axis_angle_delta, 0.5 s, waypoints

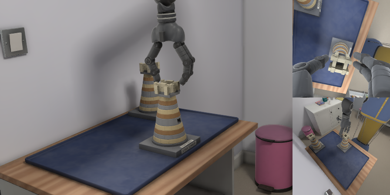R 641 -84 238, -1 -1 -100, -99 -16 1, 72, tips 0 -48 177, 15 44 178, -15 48 179. Base. Camera -23 945 515, 58 -77 -27, -81 -58 -7

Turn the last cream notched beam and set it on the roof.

position: -1.0 -2.2 2.7; gripper: 11.0; thumb: 0.0 -1.9 -0.1; index: 0.0 2.1 0.0; middle: 0.0 1.8 -0.1
base: 0.1 0.0 0.0
